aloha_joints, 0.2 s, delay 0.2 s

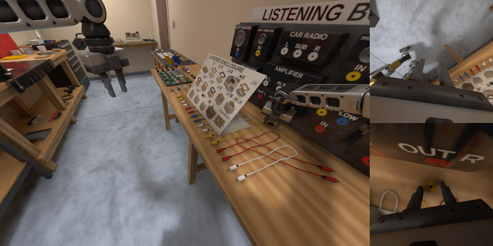R joints 98 44 -125 61 -91 57 -113, 598 -437 899, 27 -27 -93, -71 -71 0, 43. L joints 120 35 -112 73 114 -94 91, 521 229 1115, 0 0 -100, 83 -56 0, 34. Torso joints 420. Base. Head 0 40. Camera 125 0 1303, 77 0 -64, 0 -100 0
[2.099, 0.606, -1.951, 1.278, 1.996, -1.639, 1.581, 0.31, 1.717, 0.764, -2.188, 1.070, -1.594, 0.996, -1.974, 0.39, 0.420, 0.000, 0.000, 0.000, -0.002, 0.700]

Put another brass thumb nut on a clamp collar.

[2.099, 0.606, -1.951, 1.278, 1.996, -1.640, 1.581, 0.31, 1.712, 0.765, -2.183, 1.063, -1.586, 0.992, -1.984, 0.02, 0.420, 0.000, 0.000, 0.000, -0.002, 0.700]
